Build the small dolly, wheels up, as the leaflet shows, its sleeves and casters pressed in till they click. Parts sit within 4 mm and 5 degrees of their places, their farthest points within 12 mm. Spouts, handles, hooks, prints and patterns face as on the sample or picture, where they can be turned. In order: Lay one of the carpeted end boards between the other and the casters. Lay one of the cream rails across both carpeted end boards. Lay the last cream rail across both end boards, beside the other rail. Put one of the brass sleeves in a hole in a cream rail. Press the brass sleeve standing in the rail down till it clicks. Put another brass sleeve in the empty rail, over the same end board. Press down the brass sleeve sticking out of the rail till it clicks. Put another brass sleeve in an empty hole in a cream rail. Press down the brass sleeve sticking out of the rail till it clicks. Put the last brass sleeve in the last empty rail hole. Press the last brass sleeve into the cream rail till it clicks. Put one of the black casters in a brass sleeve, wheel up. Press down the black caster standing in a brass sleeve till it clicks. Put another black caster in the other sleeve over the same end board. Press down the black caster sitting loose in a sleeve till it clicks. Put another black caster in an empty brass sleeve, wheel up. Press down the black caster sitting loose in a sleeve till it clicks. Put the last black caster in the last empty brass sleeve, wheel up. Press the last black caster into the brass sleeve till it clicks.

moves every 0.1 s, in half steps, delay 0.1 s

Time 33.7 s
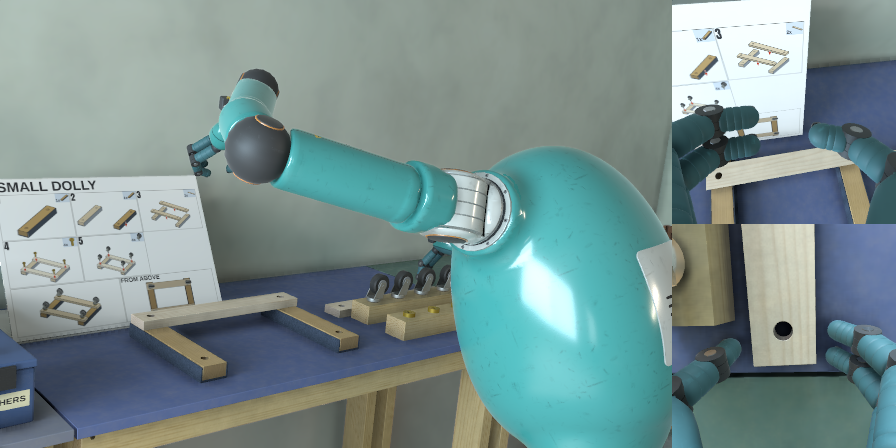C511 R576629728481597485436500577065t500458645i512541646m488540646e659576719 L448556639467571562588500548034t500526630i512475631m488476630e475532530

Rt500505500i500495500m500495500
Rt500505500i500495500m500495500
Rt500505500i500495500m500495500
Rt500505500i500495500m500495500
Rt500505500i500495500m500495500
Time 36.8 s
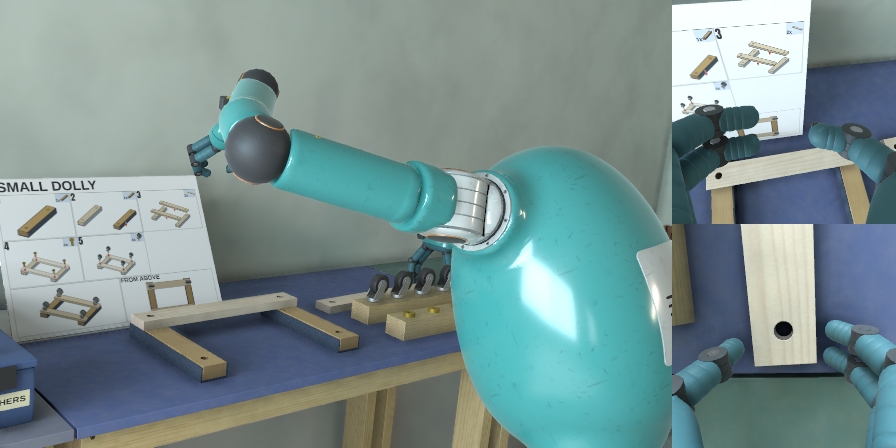C511 R570629735481597485436499577066t500458645i512541647m488541646e652578722 L448556639467571562588500548034t500526630i512475631m488476630e475532530

hold
Rm500501500
R499490498
R499472498
R483460486
R459456465500498500500
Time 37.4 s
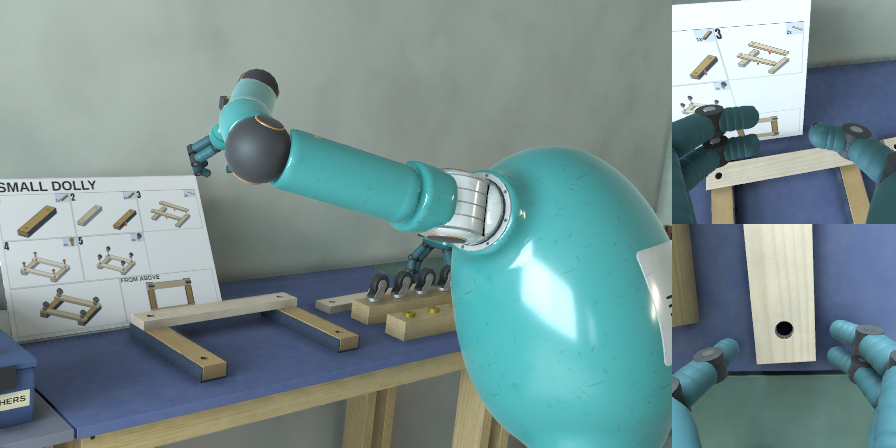C511 R570626735481597485436499577071t500455645i512543647m488543646e652577722 L448556639467571562588500548034t500526630i512475631m488476630e475532530

R441462447
R433474440499498498500
R430482438e427524508
R431486440500498500500e426526505
R442488449e435518502
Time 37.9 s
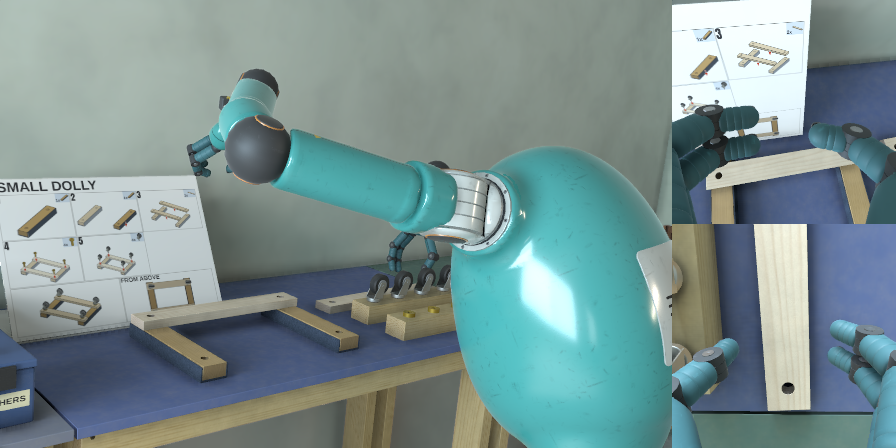C511 R555617721482597485435500576071t500455645i512543647m488543646e637579725 L448556639466571561588500548034t500526630i512475631m488476630e475532530

R459490463
R476496478
R491500492
R497500499
hold
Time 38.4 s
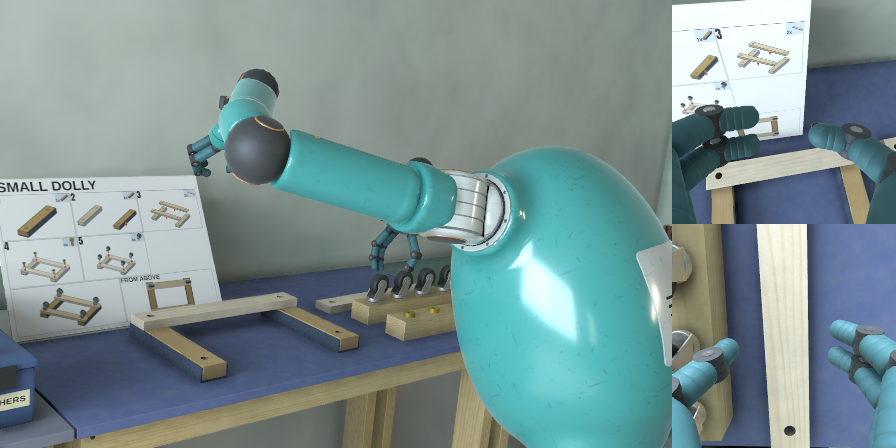C511 R545615713481597485435500576071t500455645i512543647m488543646e626582725 L448556639467571562588500548034t500526630i512475631m488476630e475532530

hold
R486512488
R472526477
R474540479
R483548486
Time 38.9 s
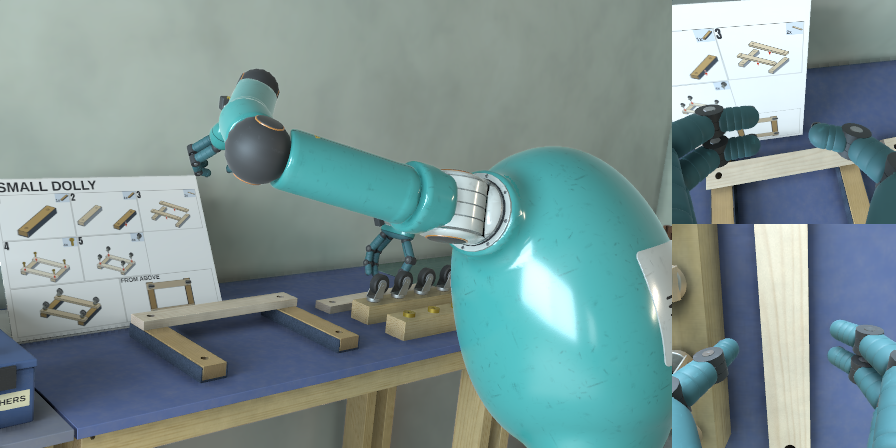C511 R541619710481597484435499576071t500455645i512543647m488543646e623583725 L448556639466571562588500548034t500526630i512475631m488476630e475532530

R494550494
R499542498
R500524500
hold
hold
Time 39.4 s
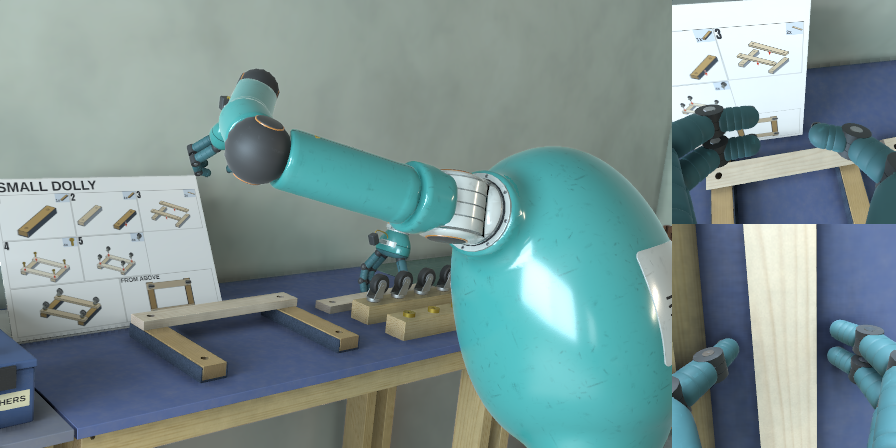C511 R540629708481597484435499576071t500455645i512543647m488543646e623588723 L448556639467571562588500548034t500526630i512475631m488476630e475532530

hold
Rt500506501i500495500m500495501
hold
Ri500495500m500495500
Rt500505500i500495500m500495500
Rt500505500i500495500m500495500
Rt500505500i500495500m500495500
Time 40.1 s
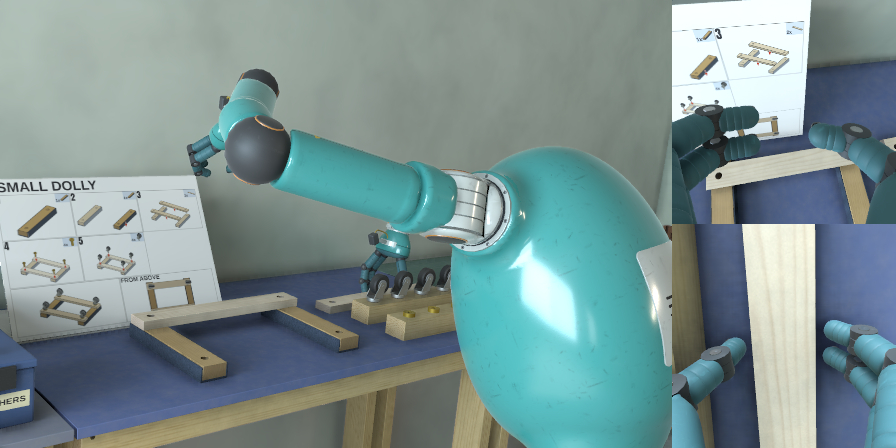C511 R540629708481597485435499576060t500461646i512538647m488539647e623588723 L448556639467571562588500548034t500526630i512475631m488476630e475532530

Rt500505500i500495500m500495500
Rt500505500i500495500m500495500
Rt500505500i500495500m500495500
Rt500501500i500495500m500495500
Ri500499500m500495500
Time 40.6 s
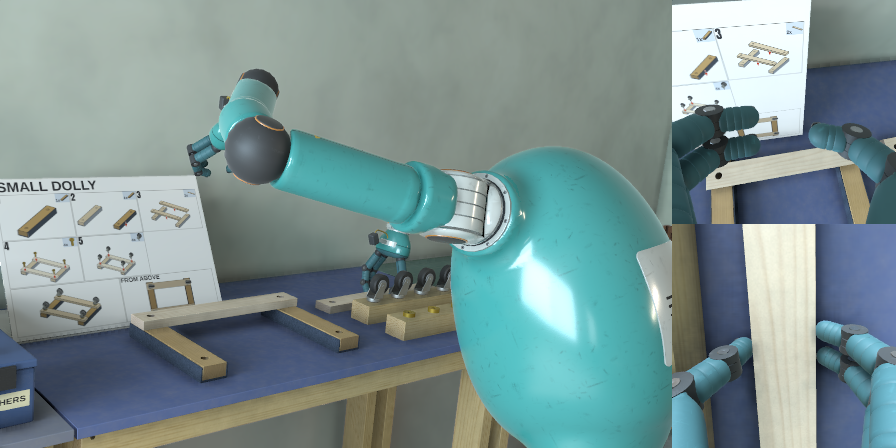C511 R540629708481597485435499576048t500468646i512532647m488534647e623588723 L448556639467571562588500548034t500526630i512475631m488476630e475532530

Rm500495500
Rt500507498i500495499m500496499
Rt500521494i500484496m500486497
Rt500533487i500475492m500477492
Rt500535485i500472491m500473491
hold
Ri500472491
R499488498
R499466498
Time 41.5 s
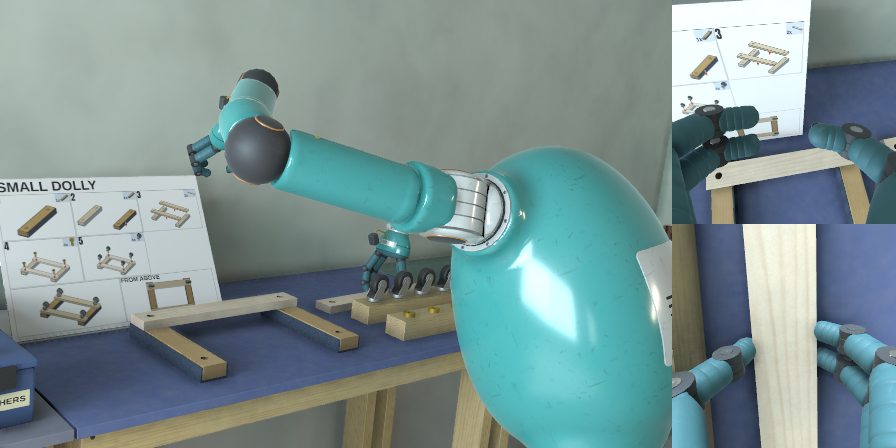C511 R540629708481597485435499576043t500471645i512530646m488530646e623588723 L448556639467571562588500548034t500526630i512475631m488476630e475532530

R486444488500498500500
R468430466500494500500e446484502
R449436445500488500500
R436458432500484500500e414480494
R428480424500484500500e413476490
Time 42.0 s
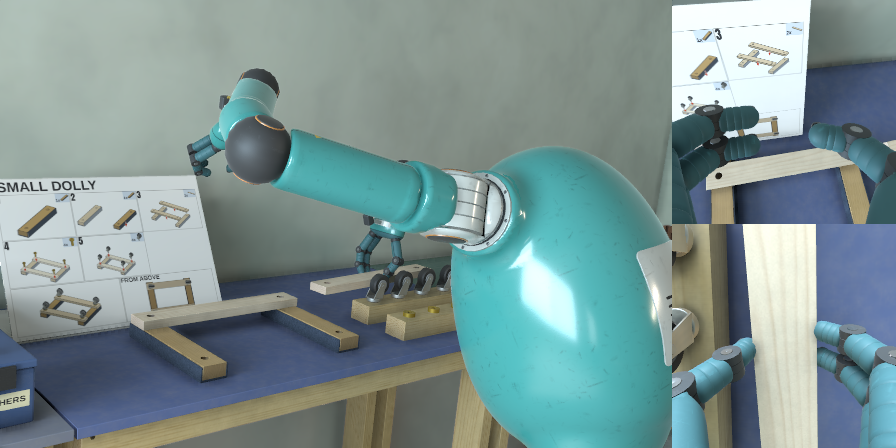C511 R533615702482597484431499573042t500471645i512530646m488530646e612584723 L448556639466571562588500548034t500526630i512475631m488476630e475532530

R426490421498484501500
R428496420498484501500
R430498419500486500500
R432498417500488500500
R437498413501490502500
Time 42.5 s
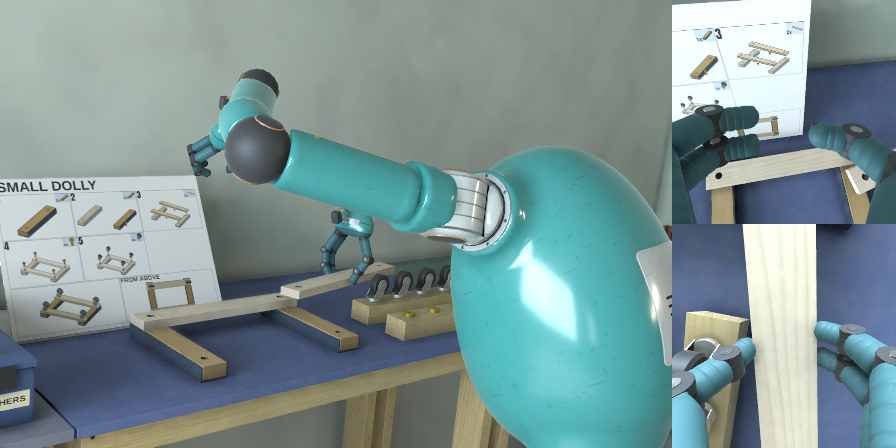C511 R513613680485597480421500562042t500471645i512530646m488530646e587581716 L448556639466571561588500548034t500526630i512475631m488476630e475532530

R444498409501494502500e428502445
R449498405
R452498402500502500500
R458498402500506500500
R465498398498508501500
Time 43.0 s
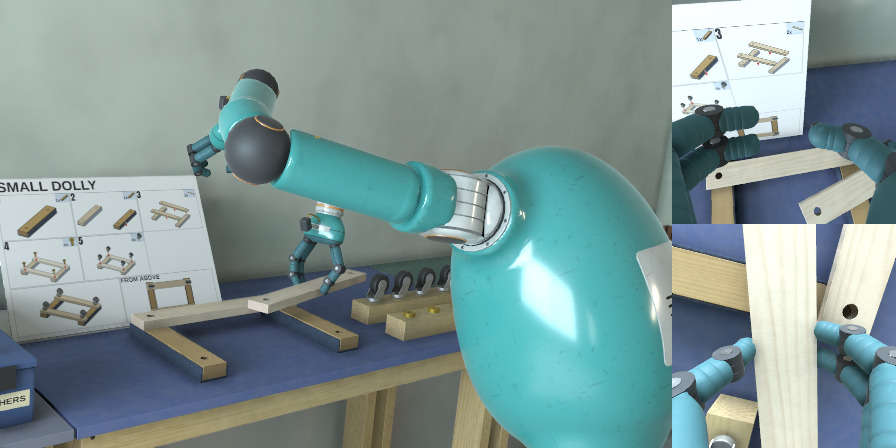C511 R497613655485597480419500559042t500471645i512530646m488530646e567580701 L448556639466571561588500548034t500526630i512475631m488476630e475532530

R472498398501512502500e453500431
R475498395501514502500
R479498395500516500500
R480498397500516500500
R481502401498516501500
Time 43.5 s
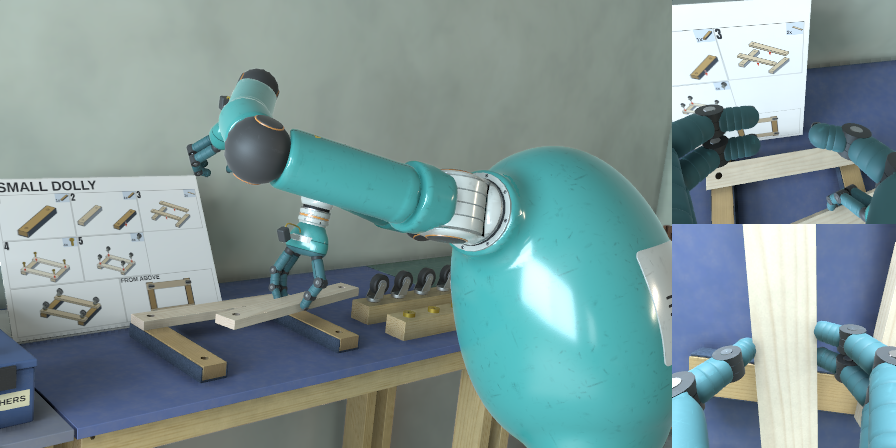C511 R489613626483597482426500567042t500471645i512530646m488530646e554578681 L448556639466571561588500548034t500526630i512475631m488476630e475532530

R485506408498516501500e476498426
R487510418501514502500e482500430
R489518438501510502500
R493528464500506500500
R497524484
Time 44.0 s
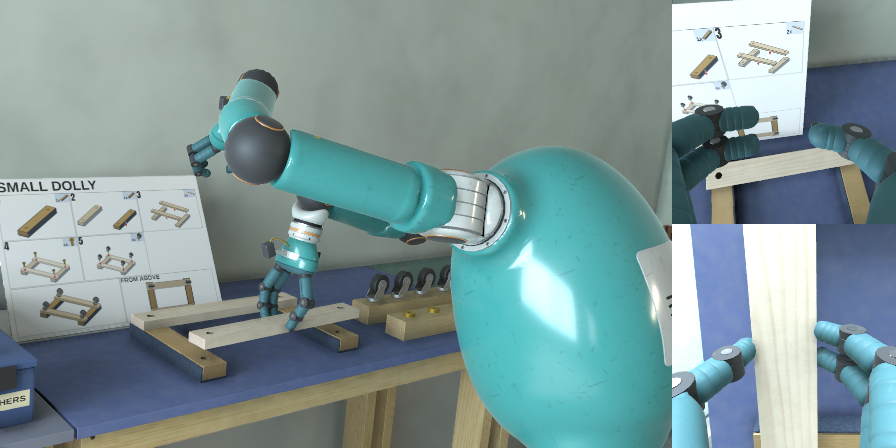C511 R484616603480597484436499577042t500471645i512530646m488530646e547577662 L448557638467571561588500548034t500526630i512475631m488476630e475532530

R501512496
hold
hold
R500504500499502503500
R500508500
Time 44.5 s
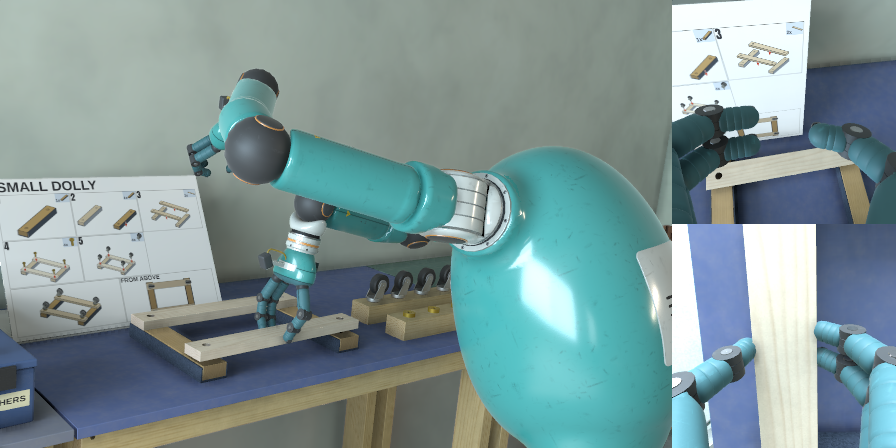C511 R484620601480597484437499577042t500471645i512530646m488530646e548578660 L448556639467571562588500548034t500526630i512475631m488476630e475532530

R501508502
R500506500
R500504500
hold
hold
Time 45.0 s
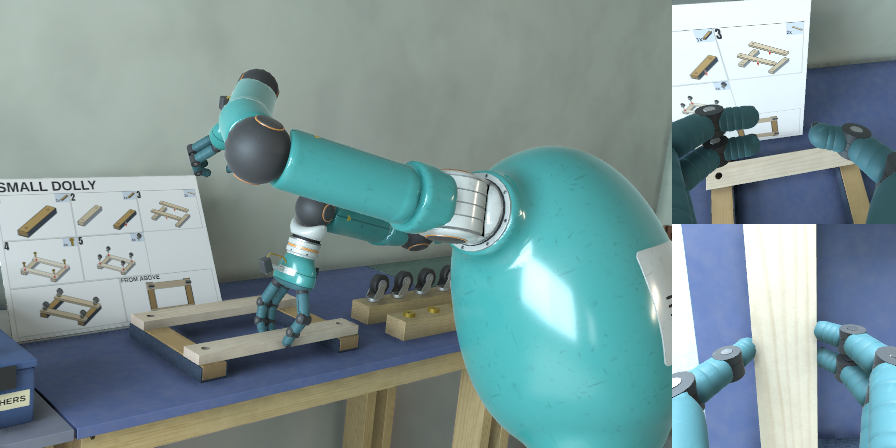C511 R484622601479596484437499578042t500471645i512530646m488530646e548580661 L448556639467571562588500548034t500526630i512475631m488476630e475532530

R500502500t500517495i500485497m500486497
Rt500501500i500499500m500499500
R500490500t500499500i500501500m500501500
R500468500i500501500m500501500
R507442508
R517422522t500500499e495474523
R530422541t500499500e503482541
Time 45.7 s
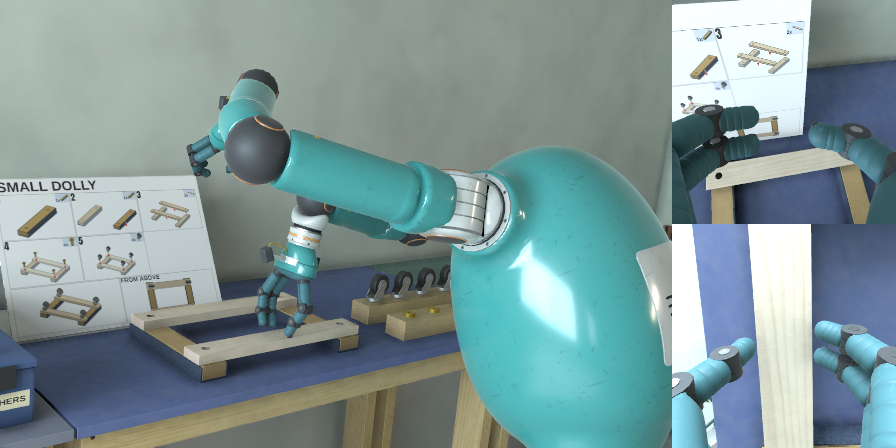C511 R484615602479596484437499578046t500469645i512532647m488532646e547576662 L448556639467571562588500548034t500526630i512475631m488476630e475532530

R545440561e512492563
R556462577t500499501e522486589
R560482582e533476605
R562494583e542486600
R565502584e551492595
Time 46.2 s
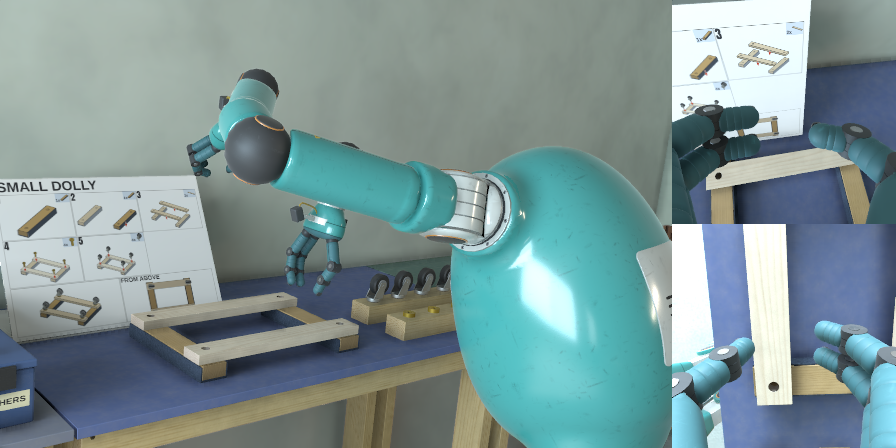C511 R497601618478596484437499578047t500468645i512532647m488532646e552572682 L448556639467571562588500548034t500526630i512475631m488476630e475532530

R565502586e559490593
R563500585e565496584
R563502585
R563500585
R563500585
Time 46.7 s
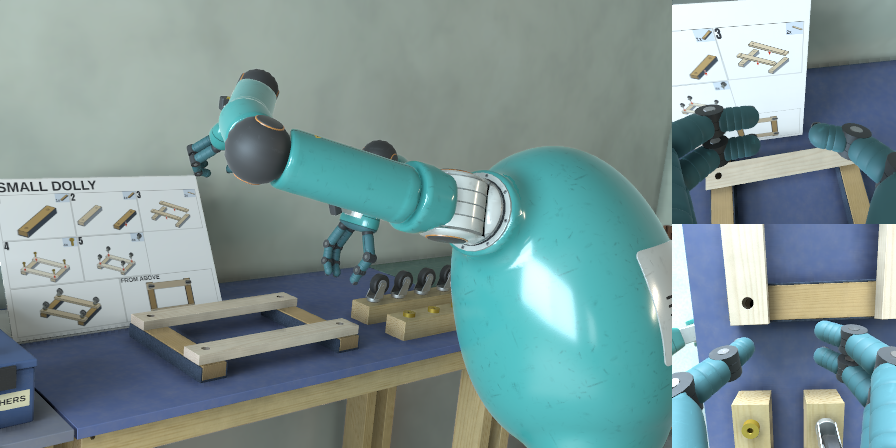C511 R515601642479596484437499578047t500468646i512532647m488532646e569571706 L448557639467571562588500548034t500526630i512475631m488476630e475532530

R563500585
R562500583
R562500583
R563500585
R561500586
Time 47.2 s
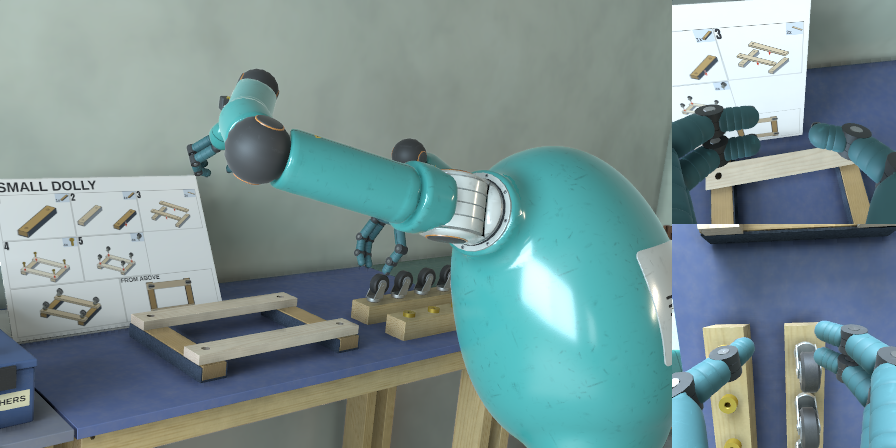C511 R533601665479596484437500578047t500468646i512532647m488532646e594571723 L448556639467571562588500548034t500526630i512475631m488476630e475532530

R561500586
R563500585
R562500583
R562500583
R563500585
